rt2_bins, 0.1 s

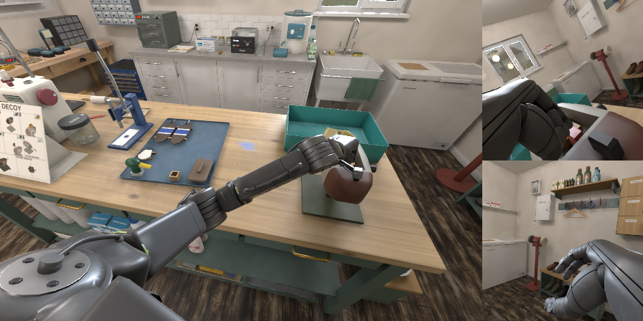R 487 -414 1078, 79 8 -61, 45 -76 48, 34, tips 12 16 104, 20 62 105, 5 62 105, -8 33 55, -18 32 50. L 635 -61 1102, 40 -37 -84, -86 17 -48, 0, tips 18 -37 68, 14 -40 105, 5 -37 63, -9 -34 56, -19 -33 50. Base. Head 27 42. Camera 128 36 1474, 66 34 -67, 45 -89 0

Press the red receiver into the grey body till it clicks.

0 128 128 128 128 128 128 149 128 128 128 128 128 128 128 128 128 128 128 128 128 128 128 128 128 127 128 126 128 255 128 128 128 128 128 128 128 128 128 128 128 128 128 128 128 128 128 128 128 128
